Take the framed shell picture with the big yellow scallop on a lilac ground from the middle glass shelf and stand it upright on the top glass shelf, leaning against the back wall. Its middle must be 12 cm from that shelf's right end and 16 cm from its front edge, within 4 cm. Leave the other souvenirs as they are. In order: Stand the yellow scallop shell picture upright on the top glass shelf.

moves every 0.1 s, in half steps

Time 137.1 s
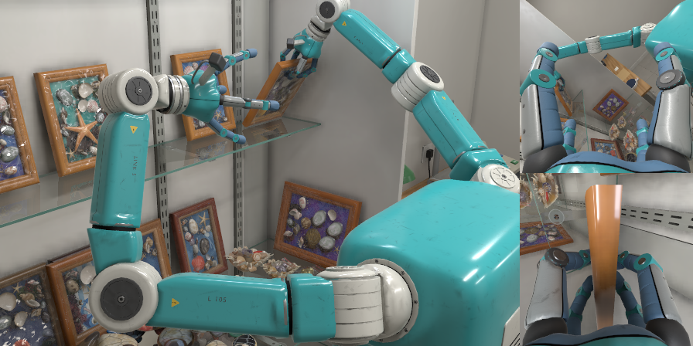C519 R522566652455581539502458591024t500476621i513500620m500513620r475500621e595566599 L494552497578515561561502421126t500573623i573500623m500427623r427500623e454610436

Rt500499500i501500500m500501500r499500500
Rt500498500i502500500m500502500r498500500
Ri502500500m500502500r498500500
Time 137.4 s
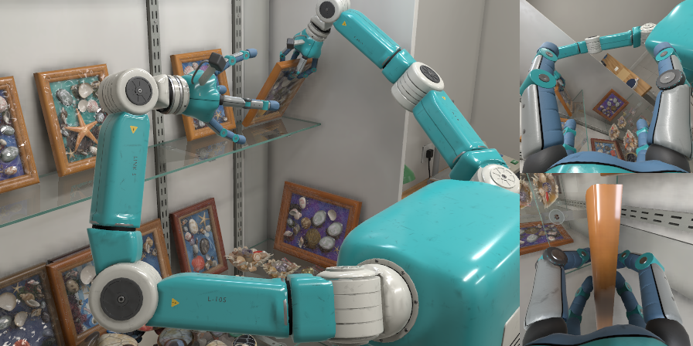C519 R522566652455581539502458591030t500473622i516500620m500516620r472500621e595566599 L494552497578515561561502421126t500573623i573500623m500427623r427500623e454610436

Rt500499500
Rt500499500i502500500m500502500r498500500
R498490503502500501500t500498500i502500500m500502500
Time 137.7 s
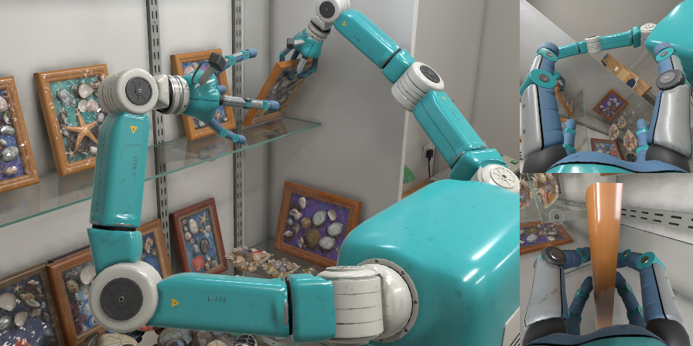C519 R522566652455581539502458591031t500472622i516500620m500516620r471500621e595566599 L494552497578515561561502421126t500573623i573500623m500427623r427500623e454610436

R493484507504498505500
R486476510508498510500
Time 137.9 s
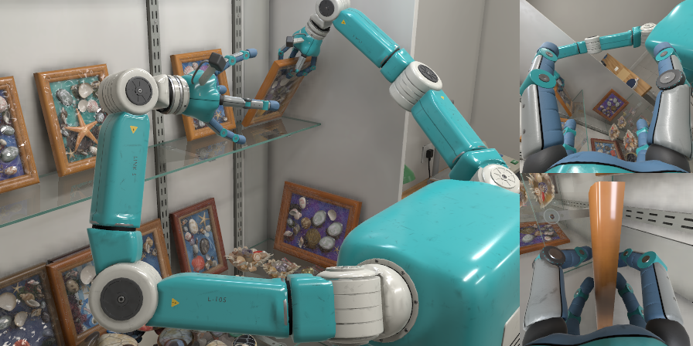C519 R522564653454579539502457590033t500471622i517500620m500517620r470500621e593565598 L494552497578515561561502421126t500573623i573500623m500427623r427500623e454610436

R483472513512500515500t500499500i501500500m500502500r499500500
R479468518514502518500t500489501i519500502m500519502r487500501
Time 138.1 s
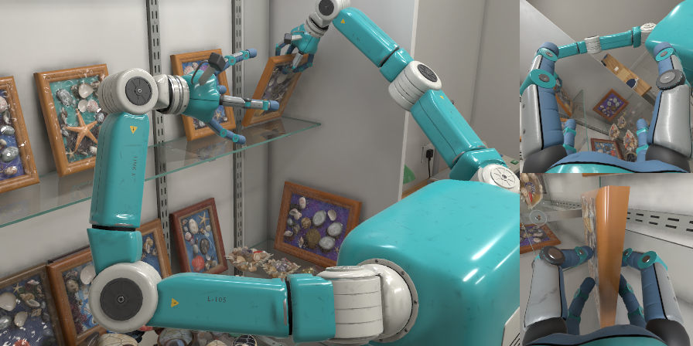C519 R519561655448574544505452587036t500470622i518500620m500519620r469500621e593565598 L494552497578515561561502421126t500573623i573500623m500427623r427500623e454610436

R477466521517502522500t500480501i529500503m500529503r478500501
R475468522517502522500t500474501i534500502m500534502r473500501
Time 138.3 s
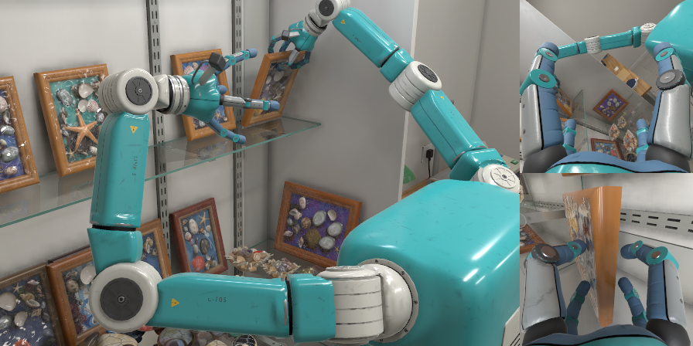C519 R516557657443566549510447584067t500456623i537500623m500537623r455500623e593565598 L494552497578515561561502421126t500573623i573500623m500427623r427500623e454610436

R473472524516500520500t500481500i525500501m500525501
R471474524516500520500t500488500r489500500
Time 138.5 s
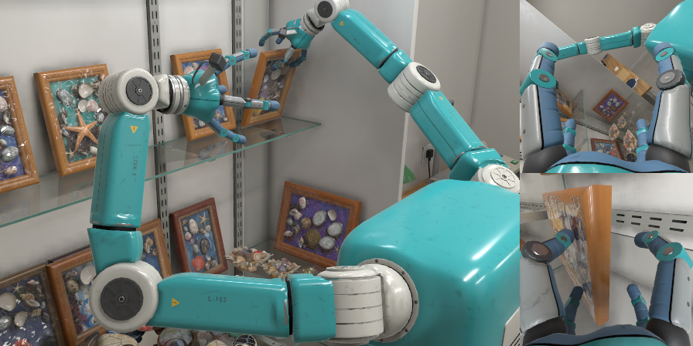C519 R512554660438559552514443581096t500443623i552500623m500553623r443500623e592566598 L494552497578515561561502421126t500573623i573500623m500427623r427500623e454610436

R471476524518500521500r497500500
R472482522516500520500t500498500
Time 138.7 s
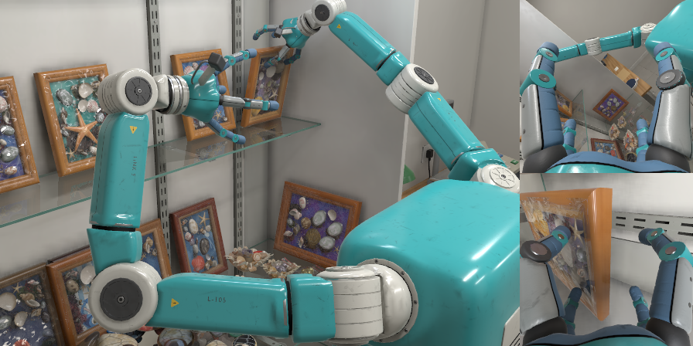C519 R509552663434551556519439577102t500440623i556500623m500556623r441500623e591567598 L494552497578514561561502421126t500573623i573500623m500427623r427500623e454610436

R475486522514500518500t500501500
R476488520515500517500t500503500i501500500r501500500
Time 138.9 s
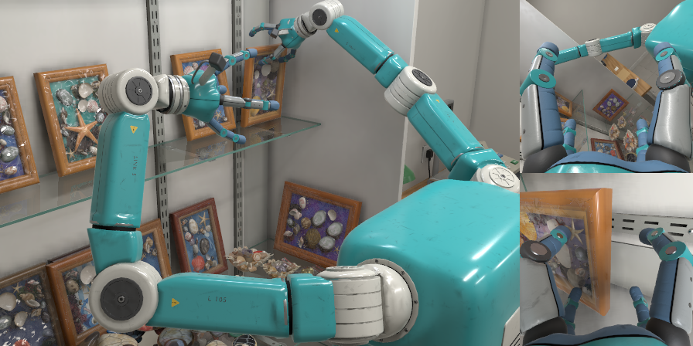C519 R507551665432545558522437575102t500441623i556500623m500556623r441500623e590568599 L494552497578515561561502421126t500573623i573500623m500427623r427500623e454610436

R476488520515500517500r502500500
R479490518514500516500r502500500
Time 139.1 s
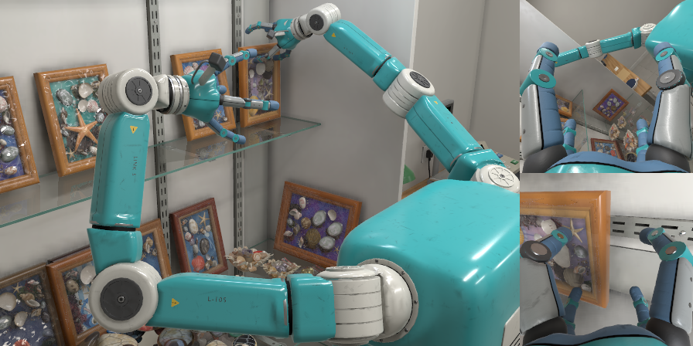C519 R503550668429536561527434570100t500443623i556500623m500556623r442500623e590570599 L494552497578515561561502421126t500573623i573500623m500427623r427500623e454610436

R484492514511500512500
R488492511510500511500
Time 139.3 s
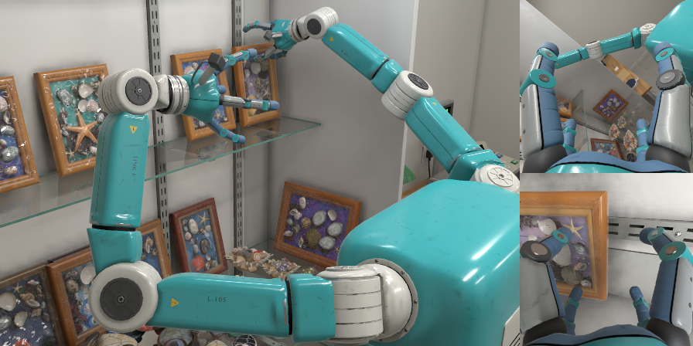C519 R501549670428530562530433568100t500443623i556500623m500556623r443500623e589571600 L494552497578515561561502421126t500573623i573500623m500427623r427500623e454610436

R491494506506500509500
R496494502504500505500
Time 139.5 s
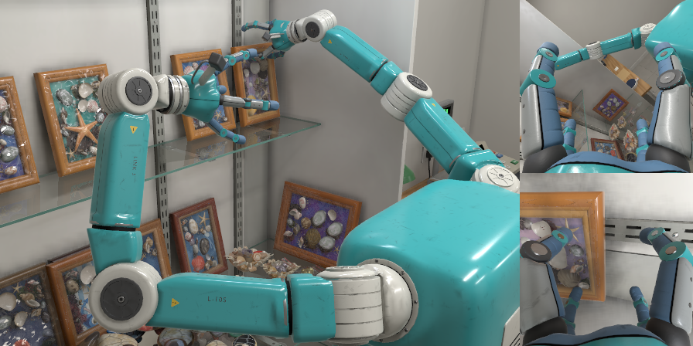C519 R500549671427527563532432566100t500443623i556500623m500556623r443500623e589572600 L494552497578515561561502421126t500573623i573500623m500427623r427500623e454610436

hold
hold
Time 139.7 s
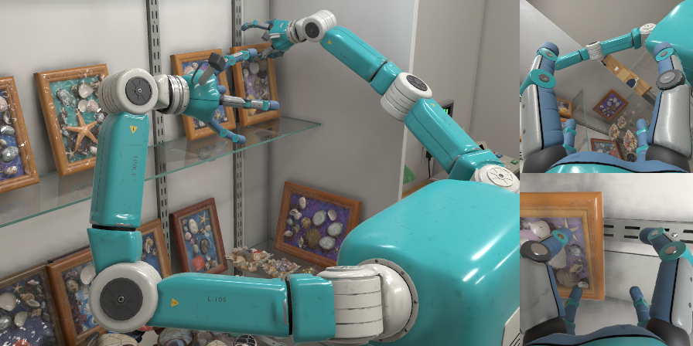C519 R500549671427526563532432566100t500443623i556500623m500556623r443500623e589572600 L494552497578515561561502421126t500573623i573500623m500427623r427500623e454610436

R517494487
R534494472t500496500i505500500m500505500r496500500
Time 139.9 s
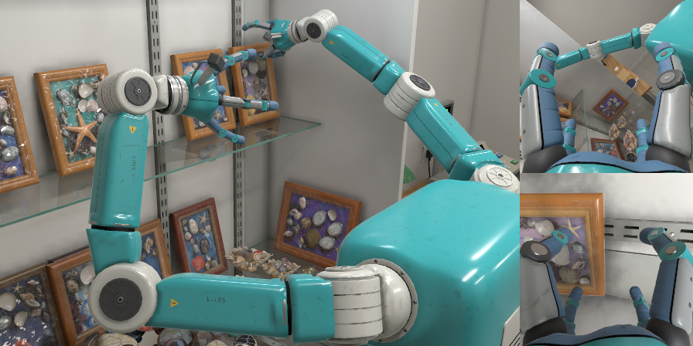C519 R502549669427526563532432566100t500443623i556500623m500556623r443500623e591572602 L494552497578514561561502421126t500573623i573500623m500427623r427500623e454610436

R548494457498500499500t500495500i506500500m500506500r495500500
R553496446495500497500
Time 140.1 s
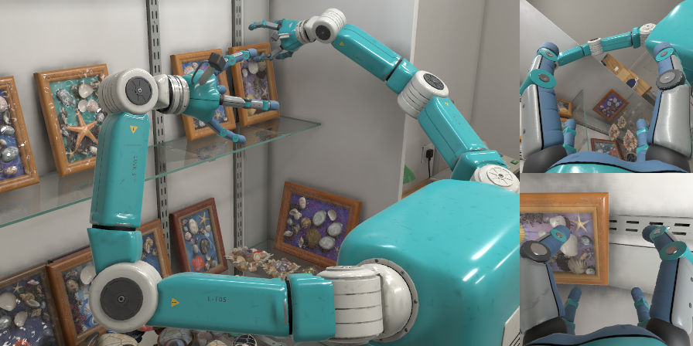C519 R507548664427527563532432566108t500439623i561500624m500560623r439500623e600572605 L494552497578515561561502421126t500573623i573500623m500427623r427500623e454610436

R551498426492498490500
R546502411487498483500
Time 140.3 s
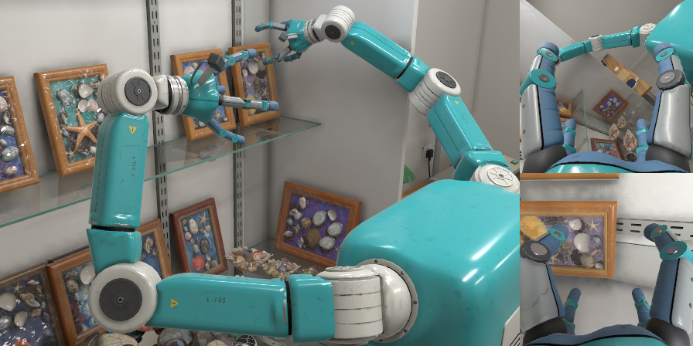C519 R512549656428533562528433569110t500438623i562500623m500561623r438500623e608571607 L494552497578514561561502421126t500573623i573500623m500427623r427500623e454610436

R548504408482500479500
R542506406479500477500m500501500
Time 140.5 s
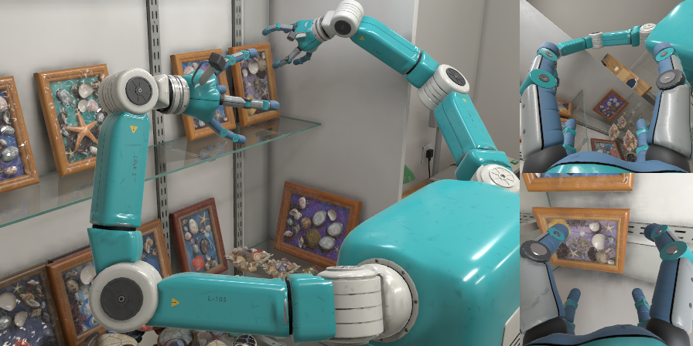C519 R517550646431543559523436573110t500438623i562500623m500562623r438500623e612568606 L495552497578515561561502421126t500573623i573500623m500427623r427500623e454610436

R530506410479500477500
R523506422482500479500
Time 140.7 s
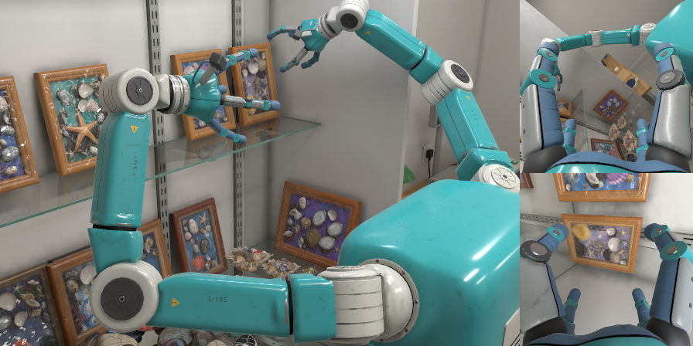C519 R520551638434550556519439577111t500438623i562500623m500562623r438500623e613566605 L495552497578515561561502421126t500573623i573500623m500427623r427500623e454610436

R519506439486498484500
R517504454490498486500
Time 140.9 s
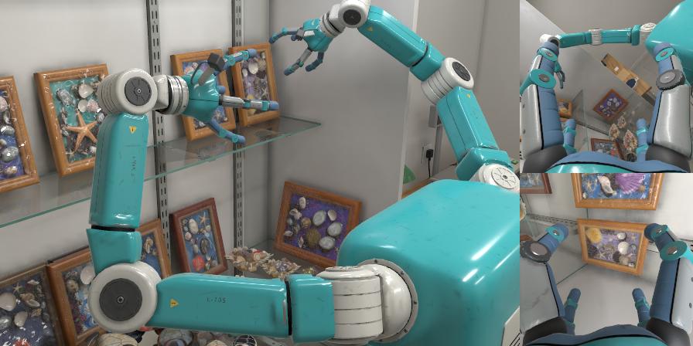C519 R522552630438558553515443581111t500438623i562500623m500562623r438500623e614564604 L494552497578514561561502421126t500573623i573500623m500427623r427500623e454610436

R511502474
hold
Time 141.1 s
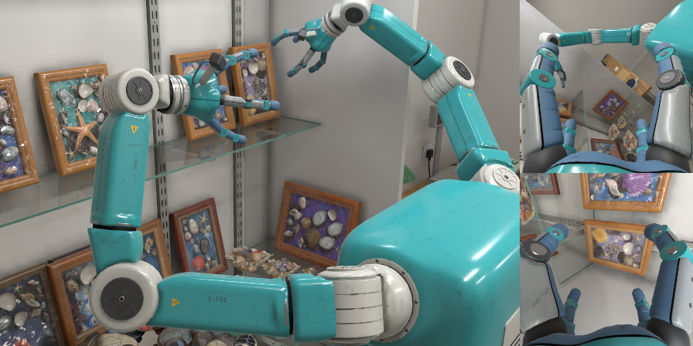C519 R523552628439560552513443581111t500438623i562500623m500562623r438500623e613563603 L494552497578515561561502421126t500573623i573500623m500427623r427500623e454610436

hold
hold
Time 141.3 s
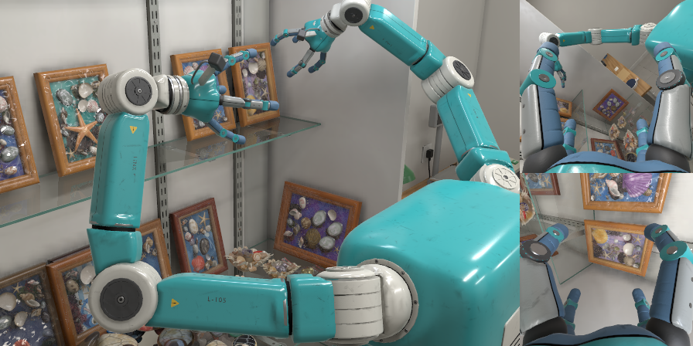C519 R523552628439560552513443581111t500438623i562500623m500562623r438500623e613563603 L494552497578514561561502421126t500573623i573500623m500427623r427500623e454610436

R503496499
hold
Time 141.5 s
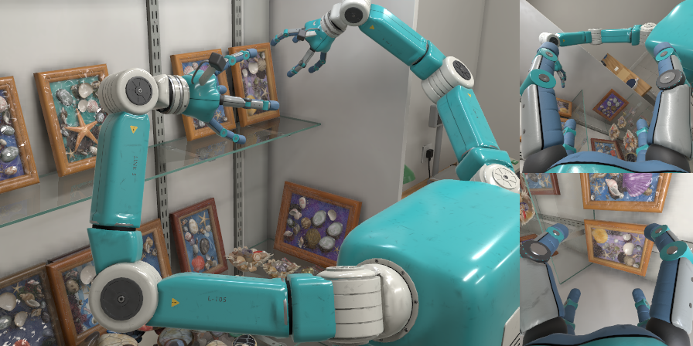C519 R523552628439560552513443581111t500438623i562500623m500562623r438500623e613563603 L494552497578515561561502421126t500573623i573500623m500427623r427500623e454610436

hold
hold
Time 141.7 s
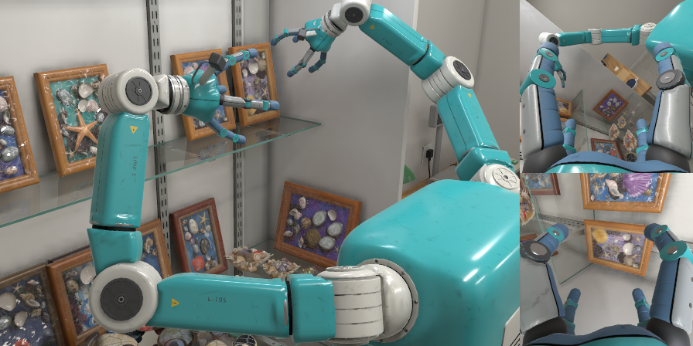C519 R523552628439560552513443581111t500438623i562500623m500562623r438500623e613563603 L494552497578515561561502421126t500573623i573500623m500427623r427500623e454610436

hold
hold
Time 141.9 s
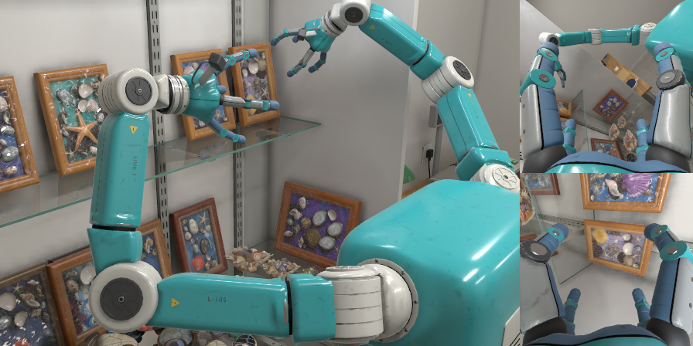C519 R523552628439560552513443581111t500438623i562500623m500562623r438500623e613563603 L494552497578515561561502421126t500573623i573500623m500427623r427500623e454610436

hold
hold
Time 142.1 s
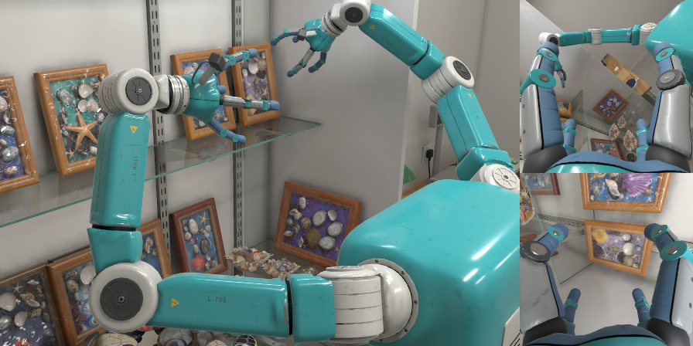C519 R523552628439560552513443581111t500438623i562500623m500562623r438500623e613563603 L494552497578515561561502421126t500573623i573500623m500427623r427500623e454610436

hold
hold
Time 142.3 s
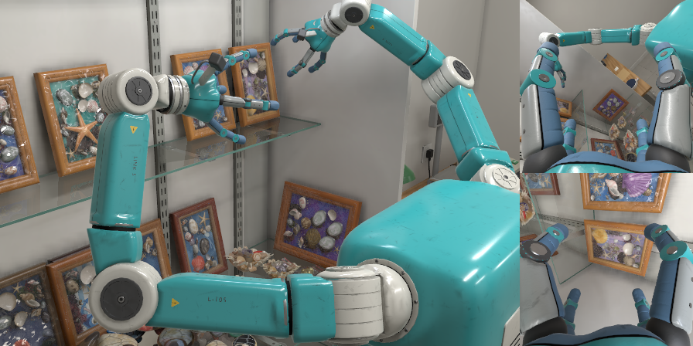C519 R523552628439560552513443581111t500438623i562500623m500562623r438500623e613563603 L494552497578515561561502421126t500573623i573500623m500427623r427500623e454610436

done
